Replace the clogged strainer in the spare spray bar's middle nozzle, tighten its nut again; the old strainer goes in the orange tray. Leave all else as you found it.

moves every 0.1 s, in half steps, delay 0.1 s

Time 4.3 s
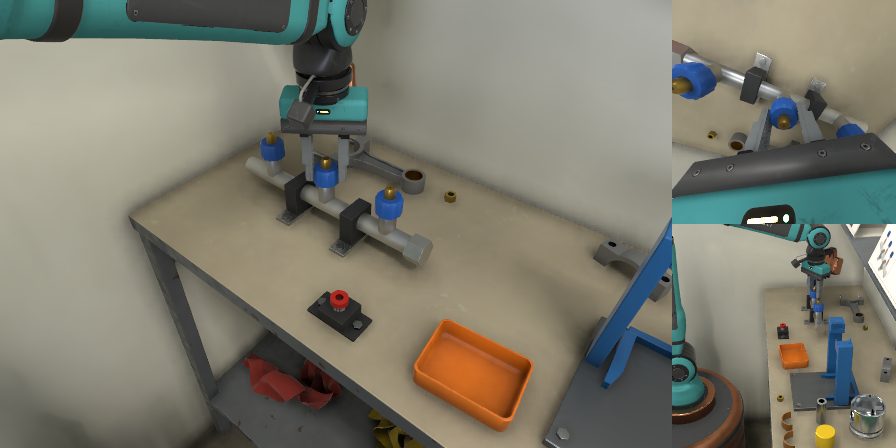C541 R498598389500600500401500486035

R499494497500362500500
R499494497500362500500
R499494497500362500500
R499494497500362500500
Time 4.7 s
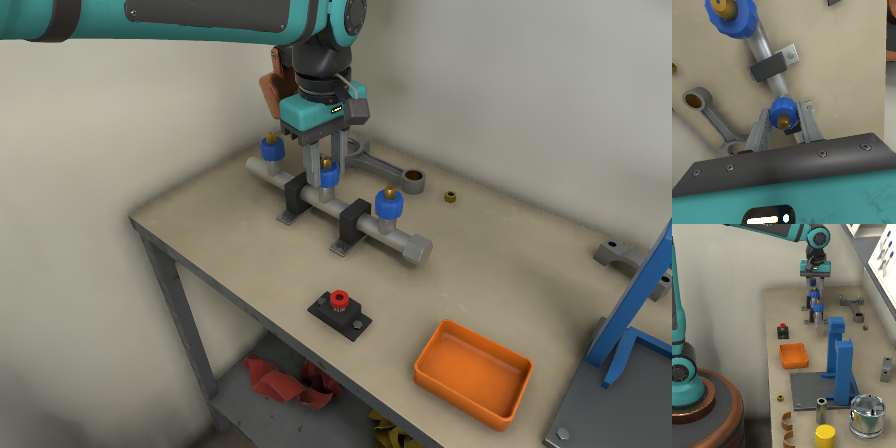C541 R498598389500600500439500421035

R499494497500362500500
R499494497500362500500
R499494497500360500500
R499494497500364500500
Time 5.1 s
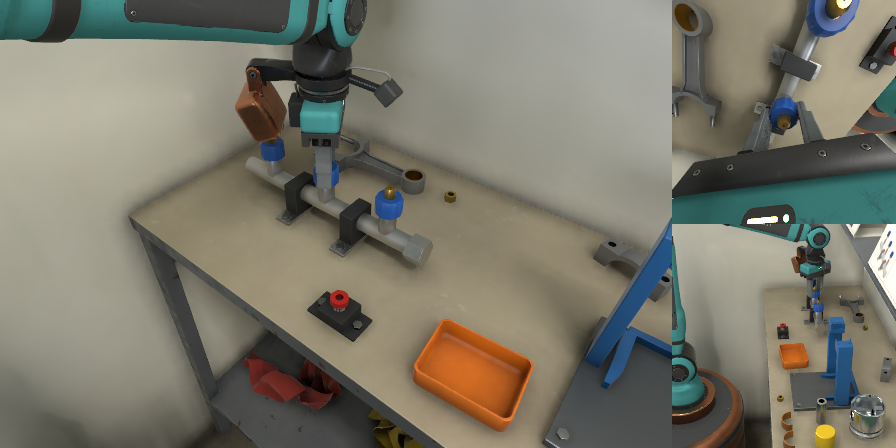C541 R498597389500600500501500400035

R499494497500382500500
R499494497500406500500
R499494497500440500500
hold
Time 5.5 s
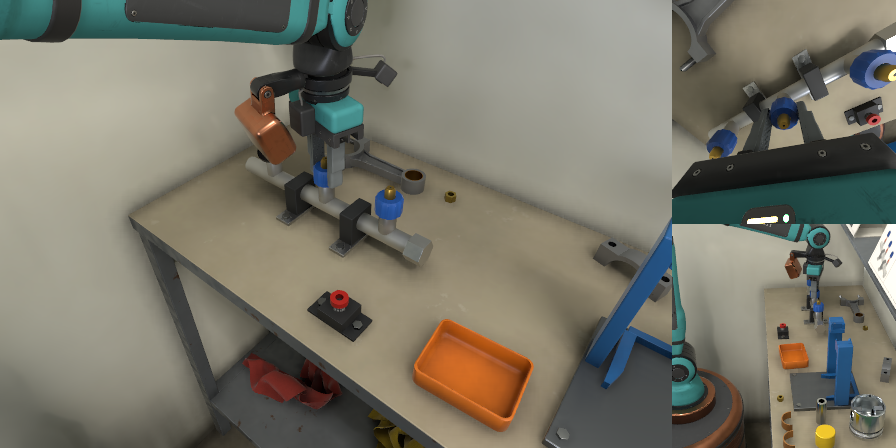C541 R498597389500600500561500420035

hold
hold
hold
R499496497500516500512
R499498497500534500500
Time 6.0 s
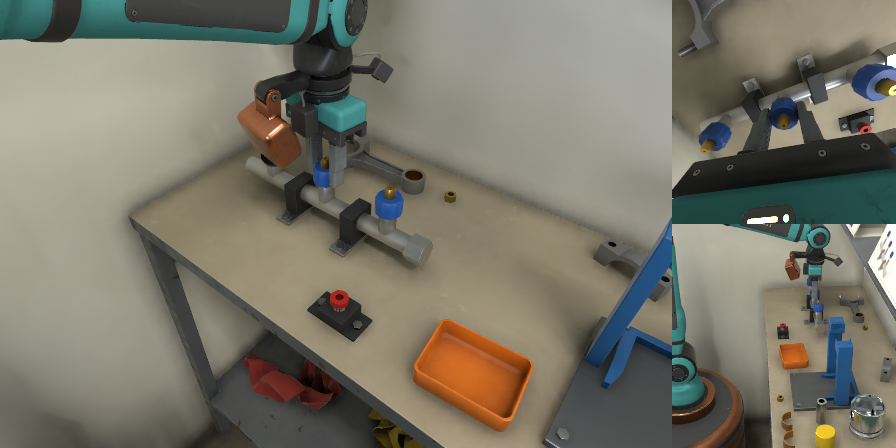C541 R498597389500600500567500426035

R499500497500574500500
R501502498500608500500
R500502500500634500500
R500498500500644500500
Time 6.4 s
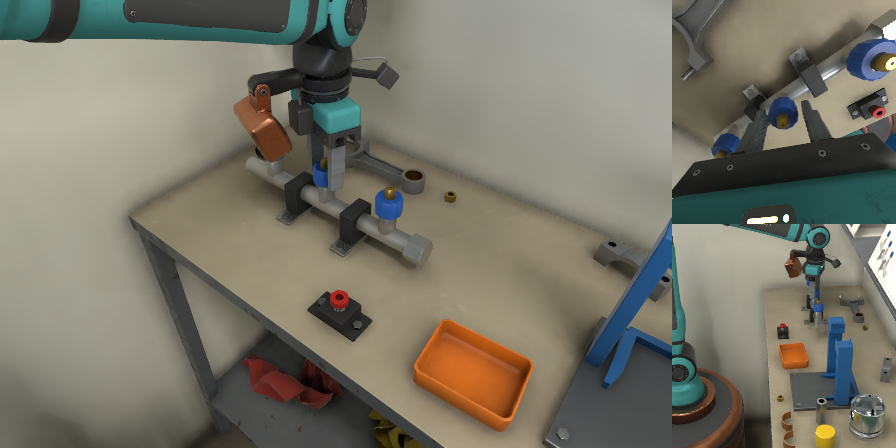C541 R498598388500600500541500409047

R498498499500646500500
R499498497500648500500
R499498497500648500500
R499498497502648501500
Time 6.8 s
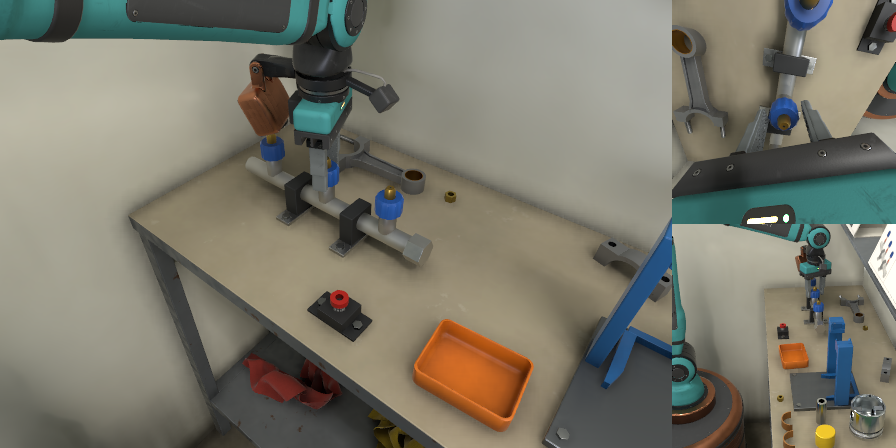C541 R498598389500600500463500407047

R499498497502648501500
R499498497502648501500
R499496497500648500500
R498496499500646500500
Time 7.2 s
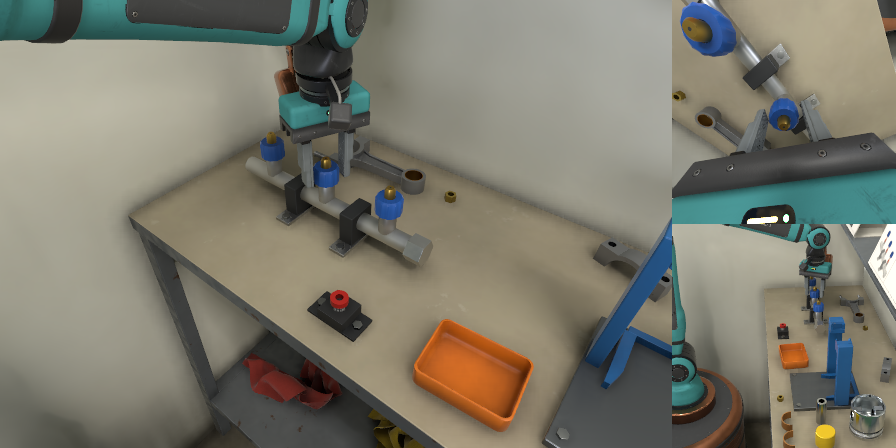C541 R498598388500600500406500465047

R498498499500646500500
R498498499500646500500
R501498498500648500500
R501498498500648500500
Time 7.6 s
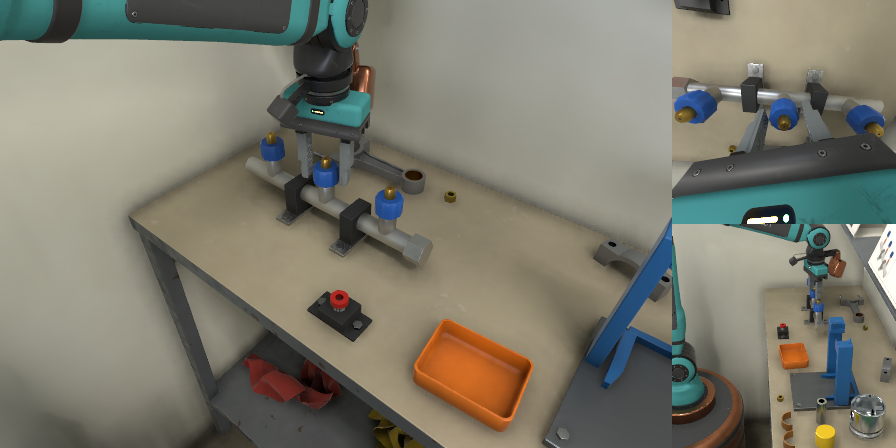C541 R498598388499600500410499544047

R501498498500648500500
R498498499498648499500
R498498499498648499500
R498498499498648499500
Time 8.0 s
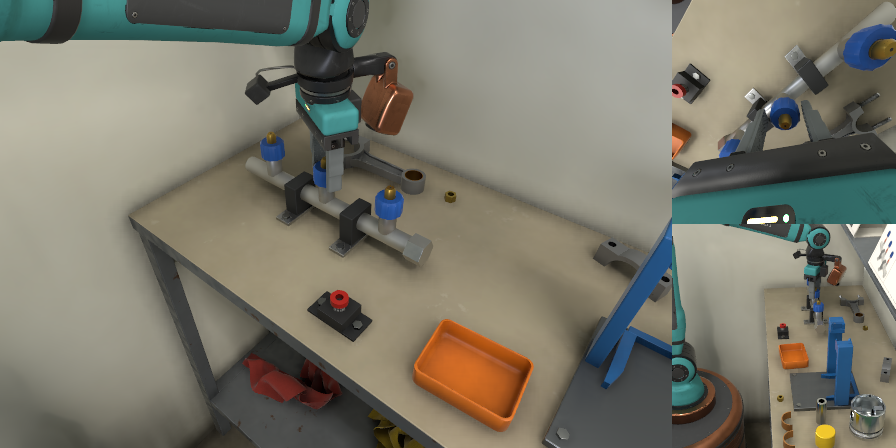C541 R498598388500600500482500598047

R498498499500648500500
R499498497500648500500
R499498497500648500500
R501498498500648500500
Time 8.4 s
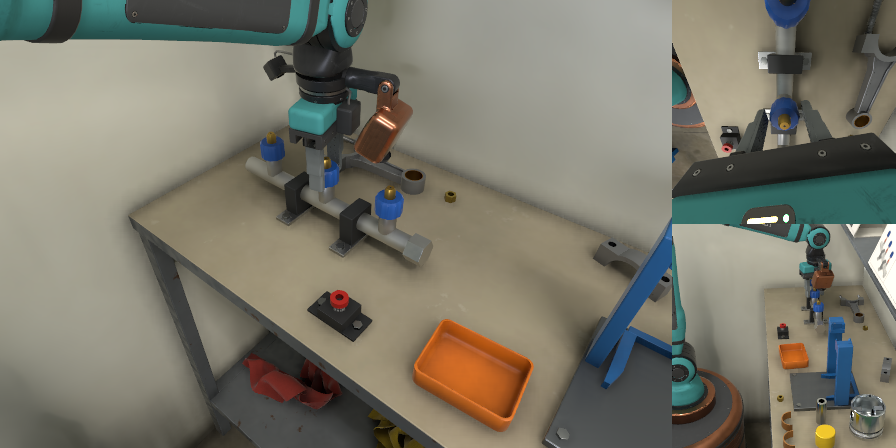C541 R498598388500600500551500586047

R500498500500646500500
R500498500500642500500
R498498499500624500500
R498496499500598500500
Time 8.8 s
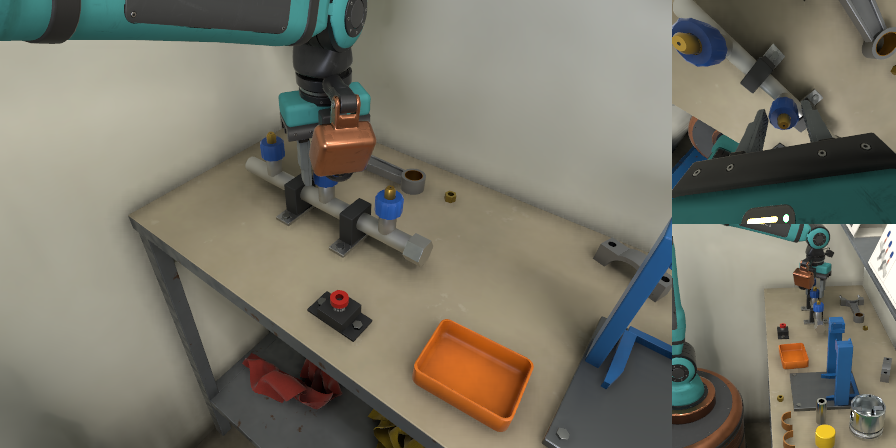C541 R498598388500600500598500522047

R499496497500560500500
R499498497500530500500
R501498498
hold
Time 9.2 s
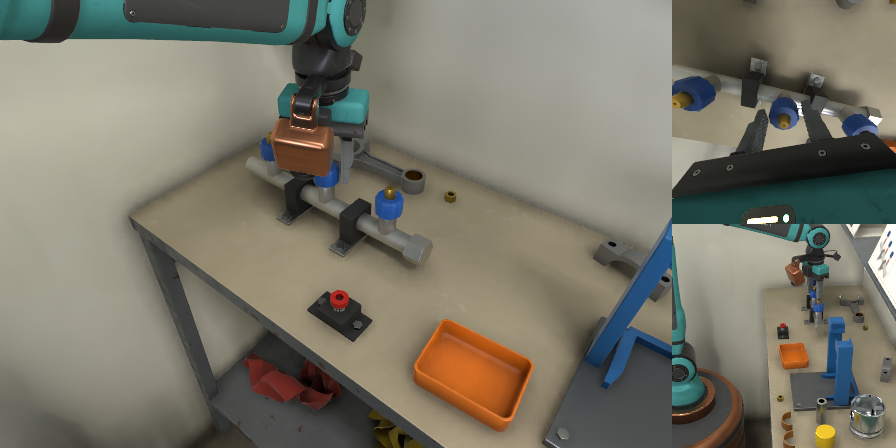C541 R498598388500600500598500478047

hold
hold
R498498499500500500460
R498498499500500500460
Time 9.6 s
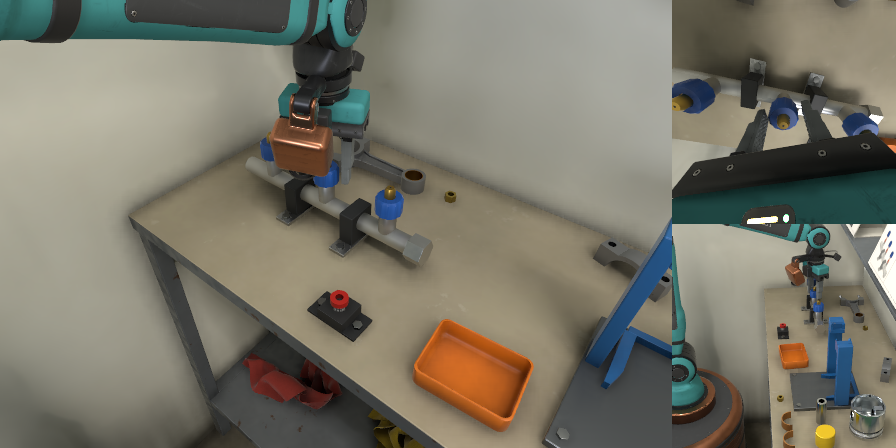C541 R498598388500600500597500477047

R499498497500500500464
hold
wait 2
R499496497500486500500
R499494497500466500500
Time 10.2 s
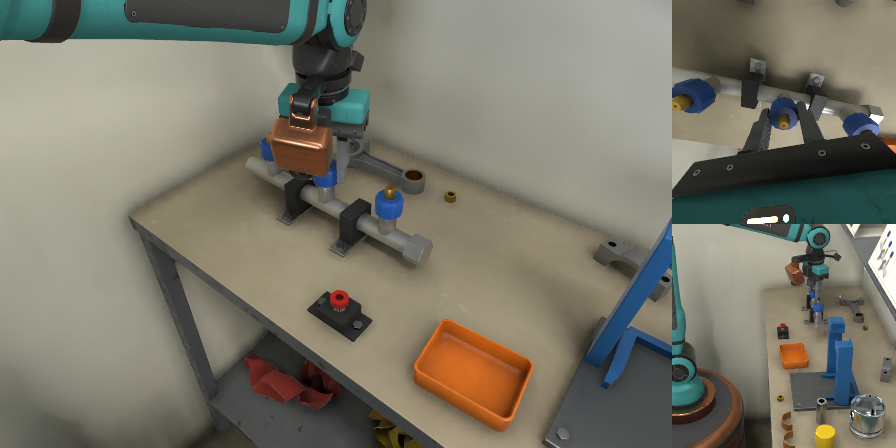C541 R498598388500600500597500477035

R499494497500428500500
R499494497500392500500
R499494497500366500500
R498494499500356500500
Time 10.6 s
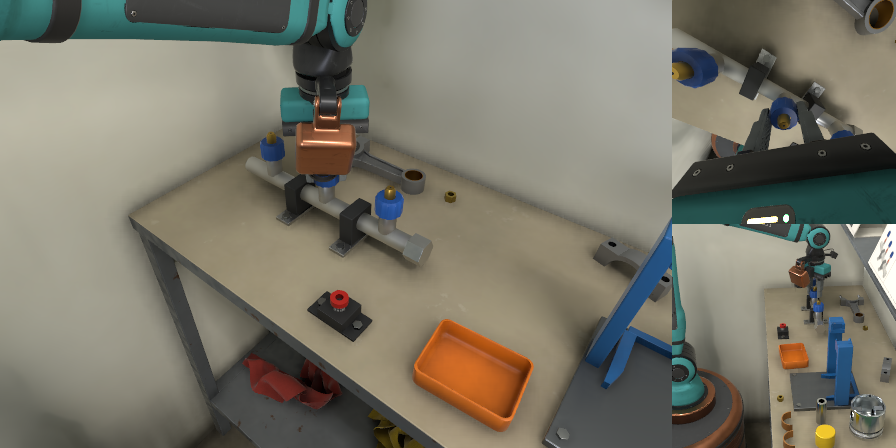C541 R498598388500600500596500527035

R498494499500354500500
R498494499500352500500
R499494497500352500500
R499494497500352500500
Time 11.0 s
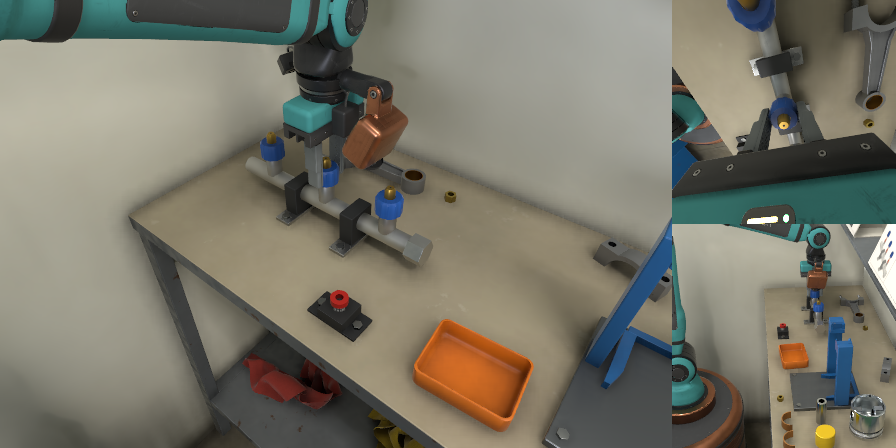C541 R498597388500600500555500583035

R499494497500352500500
R497494497500352500500
R497494497500352500500
R497494497500352500500
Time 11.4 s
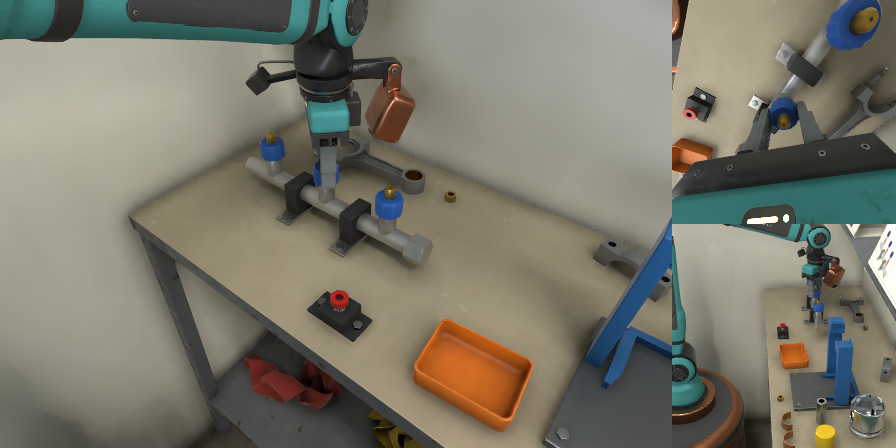C541 R498597389500600500476500597035

R497494497500352500500
R497494497500352500500
R497494497500352500500
R497494497500352500500
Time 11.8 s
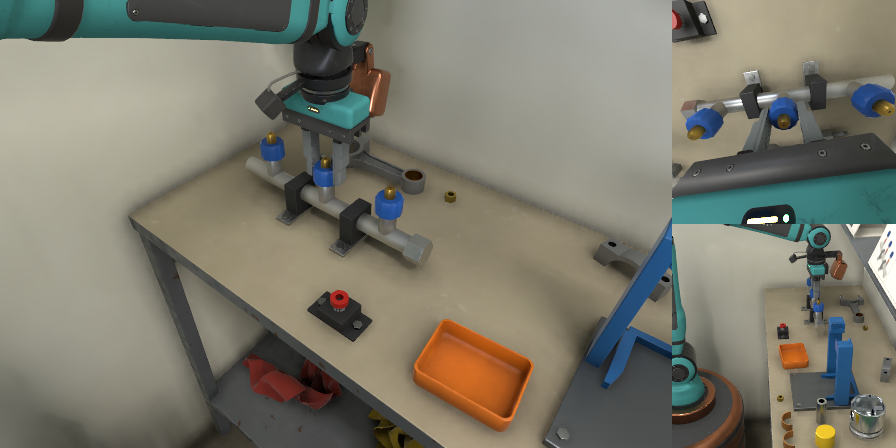C541 R498597389500600500413500549035

R499494497500352500500
R499494497500352500500
R499494496500352500500
R499494496500352500500
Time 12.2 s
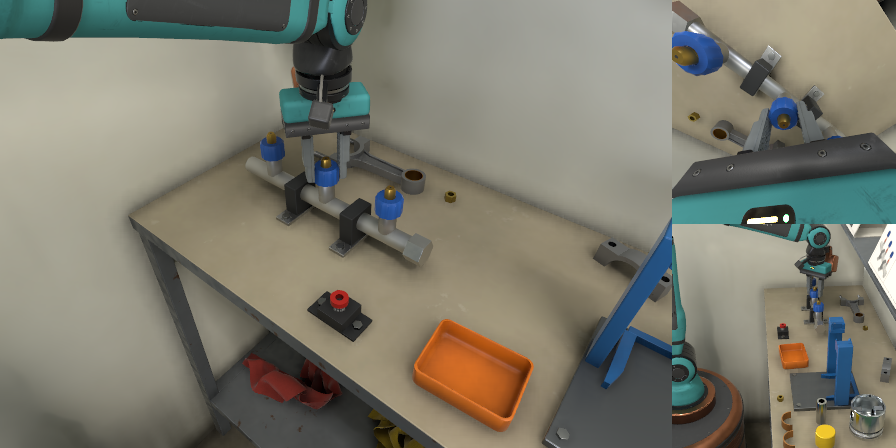C541 R498597389500600500405500469035

R499494496500352500500
R499494497500352500500
R499494497500352500500
R499494497500352500500
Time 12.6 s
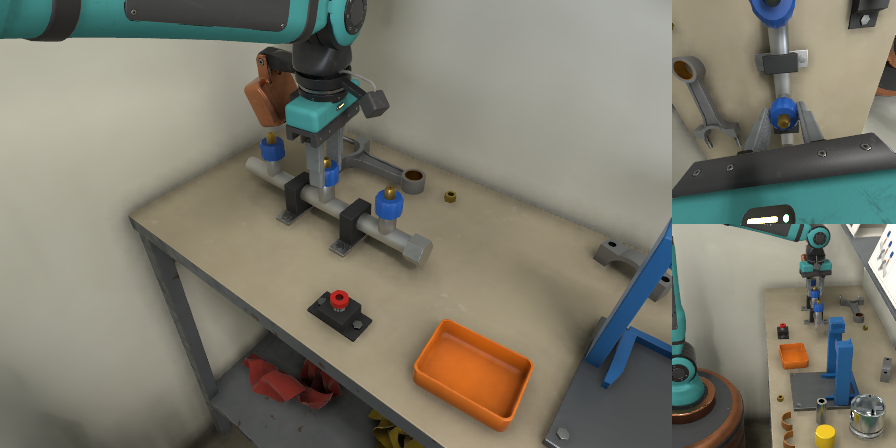C541 R498597389500600500458500409035

R499494497500352500500
R499494497500356500500
R499494497500376500500
R499494497500402500500
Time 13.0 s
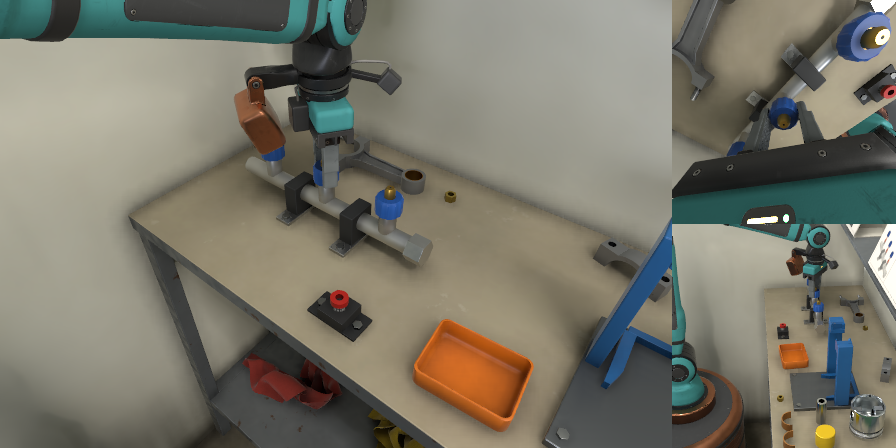C541 R498597389500600500538500407035

R499494497500440500500
hold
hold
hold
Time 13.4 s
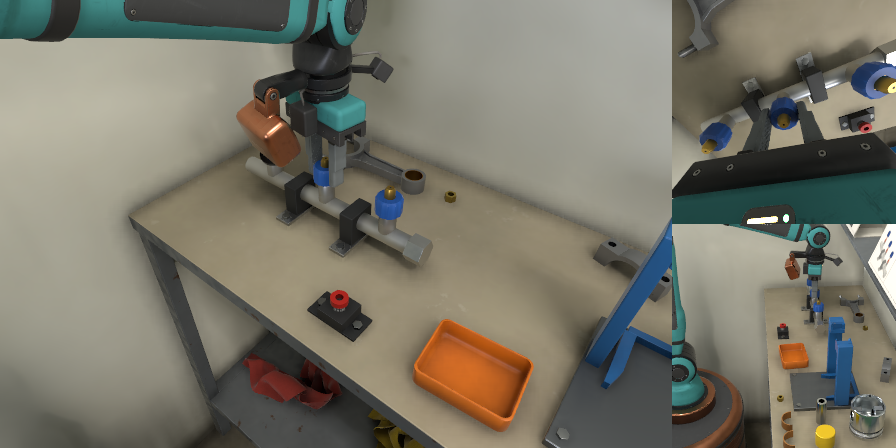C541 R498597388500600500567500426035

hold
R499496497500514500512
R499498497500534500500
R501500498500572500500
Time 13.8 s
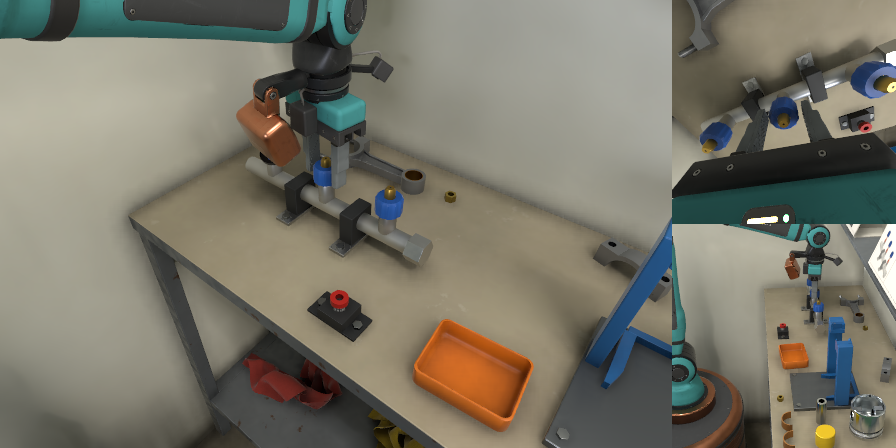C541 R498597388500600500565500424047

R500502500500606500500
R500500500500632500500
R498498499500644500500
R499498497500648500500
